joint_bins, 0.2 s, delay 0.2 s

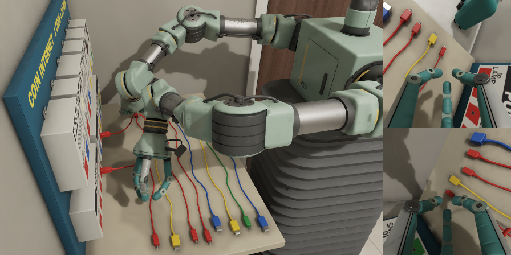R joints 99 12 -124 66 122 -117 -3, 614 -263 912, 4 -66 -75, -5 75 -66, 23, tips 0 -20 147, 16 9 146, -17 10 146. L joints 95 14 -107 84 121 -134 8, 583 181 935, 21 60 -77, 26 73 63, 23, tips 0 19 147, 17 -10 146, -17 -10 146. Torso joints 339. Base. Camera 556 709 1504, -12 -80 -58, -99 15 0

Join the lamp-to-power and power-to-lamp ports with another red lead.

126 126 127 127 127 128 130 41 128 128 128 128 128 128 128 128 128 124 122 119 110 137 127 137 41 128 128 128 128 128 128 128 128 128 128 128 128 128
